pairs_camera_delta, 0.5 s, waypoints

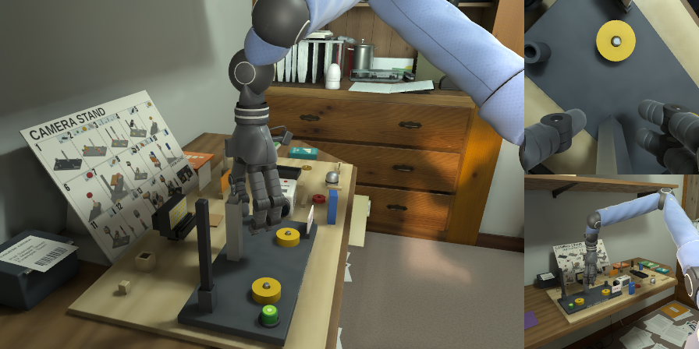R -19 77 724, 0 94 33, 48 29 -83, 50, tips 0 -37 176, 15 35 178, -15 36 178. Base. Camera 461, 0 -92 -39

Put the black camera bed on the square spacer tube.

position x=-1 y=-22 z=+42 rotation rx=+0.1 ry=-0.4 rz=-0.4 grip=-29 thumb thumb_x=+0 thumb_y=+16 thumb_z=+0 index index_x=+0 index_y=-16 index_z=+0 middle middle_x=+0 middle_y=-15 middle_z=+0 | base forward=+0 left=+0 turn_left=-0.1
